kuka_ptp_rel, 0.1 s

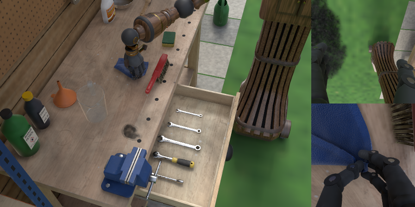R joints 31 50 58 43 -99 -98, 519 -670 199, 0 1 -100, 28 96 1, 2, tips 0 -6 144, 23 1 145, 0 14 148, -23 1 145. L joints -10 141 120 -47 58 -68, 436 370 454, 0 0 -100, 0 -100 0, 126, tips 0 76 145, 23 -74 147, 0 -74 147, -23 -74 147. Torso joints 791. Camera 1517 -176 1350, -58 -23 -78, -32 95 -5

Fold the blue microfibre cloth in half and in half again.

R: PTP_REL {A1 0.12, A2 -0.19, A3 -0.12, A4 -0.20, A5 0.04, A6 0.61}
R: GRIP(0.0)
